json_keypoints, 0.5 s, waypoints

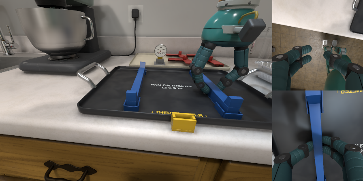R 465 -172 23, 2 1 -100, 15 99 1, 13, tips 0 -15 145, 12 15 146, -12 15 146. L 358 262 206, 1 1 -100, 0 -100 -1, 24, tips 0 21 145, 12 -20 147, -12 -20 147. Base. Head 0 26. Camera 199 0 139, 90 0 -43, 0 -100 0
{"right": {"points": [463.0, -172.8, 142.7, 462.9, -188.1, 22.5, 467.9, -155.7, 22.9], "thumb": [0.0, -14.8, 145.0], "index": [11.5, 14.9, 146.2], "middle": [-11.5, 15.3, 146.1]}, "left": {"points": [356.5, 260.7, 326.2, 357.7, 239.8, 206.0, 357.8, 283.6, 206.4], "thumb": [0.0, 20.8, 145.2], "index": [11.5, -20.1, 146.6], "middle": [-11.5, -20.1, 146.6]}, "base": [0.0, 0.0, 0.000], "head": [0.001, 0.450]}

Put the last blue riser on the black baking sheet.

{"right": {"points": [463.3, -172.9, 140.5, 462.3, -192.4, 20.3, 468.6, -151.7, 20.7], "thumb": [0.0, -19.5, 144.9], "index": [11.5, 19.8, 146.4], "middle": [-11.5, 20.2, 146.3]}, "left": {"points": [406.4, 186.2, 300.8, 409.8, 161.5, 180.6, 406.3, 213.1, 181.1], "thumb": [0.0, 24.8, 145.2], "index": [11.5, -24.1, 146.6], "middle": [-11.5, -24.1, 146.6]}, "head": [0.002, 0.449]}
